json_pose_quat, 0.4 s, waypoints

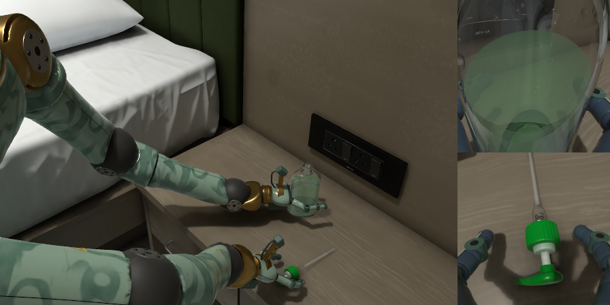R 499 181 21, 64 49 -59, 60 -80 0, 55, tips 0 -33 97, 0 33 97. L 560 350 52, 99 14 -4, 14 -99 0, 58, tips 0 35 96, 0 -34 96. Camera 442 -363 685, -7 80 -60, 100 8 -1
{"right": {"position": [0.499, 0.181, 0.021], "rotation": [0.145, -0.846, -0.283, -0.429], "gripper": 0.055, "thumb": [0.000, -0.033, 0.097], "index": [0.000, 0.033, 0.097]}, "left": {"position": [0.560, 0.350, 0.052], "rotation": [0.049, -0.719, -0.049, -0.691], "gripper": 0.058, "thumb": [0.000, 0.035, 0.096], "index": [0.000, -0.034, 0.096]}}

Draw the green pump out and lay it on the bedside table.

{"right": {"position": [0.479, 0.170, 0.041], "rotation": [0.146, -0.846, -0.283, -0.428], "index": [0.000, 0.034, 0.097]}, "left": {"position": [0.535, 0.348, 0.057], "gripper": 0.057, "thumb": [0.000, 0.034, 0.096]}}
